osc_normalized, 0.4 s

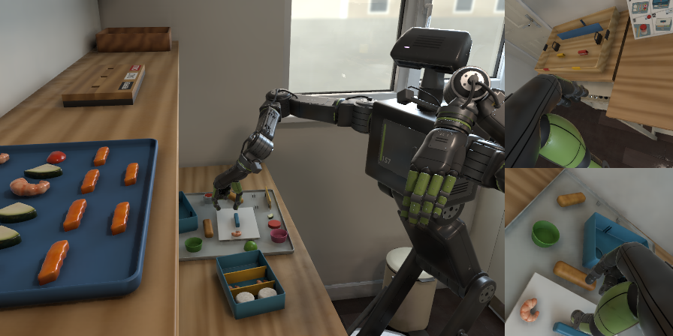R 510 -279 96, 0 -1 -100, 93 -37 0, 23, tips 15 20 124, 16 73 125, 6 43 74, -10 40 66, -22 39 59. L 373 338 375, 0 0 -100, -90 -43 0, 96, tips 15 12 123, 21 -106 124, 4 -106 125, -13 -107 122, -28 -104 102. Base. Camera 940 824 740, -39 -83 -40, -90 43 0

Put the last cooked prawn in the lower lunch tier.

[-0.006, -0.005, 0.001, 0.000, 0.000, 0.000, 0.51, 0.000, 0.000, 0.000, 0.000, 0.000, 0.000, 0.000, 0.000, 0.000, 0.000, 0.000, 0.000, 0.000, 0.000, 0.000, -0.007, -0.007, 0.004, -0.004, 0.000, 0.000, -1.00, 0.000, 0.000, 0.000, 0.000, 0.000, 0.000, 0.000, 0.000, 0.000, 0.000, 0.000, 0.000, 0.000, 0.000, 0.000, -0.203, 0.233, 0.002]
